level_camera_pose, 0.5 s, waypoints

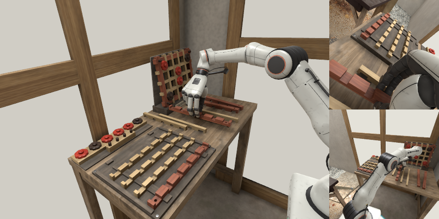R 149 460 888, 0 100 0, -60 0 -80, 20, tips 21 46 176, 33 87 178, 9 87 178, -14 60 79, -31 60 72. Base. Camera 524, -2 44 90, 100 6 0
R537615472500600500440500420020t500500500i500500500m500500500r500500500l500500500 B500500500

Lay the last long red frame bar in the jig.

R535610469501600500436500423005t503531489i498484494m499485493l501499500
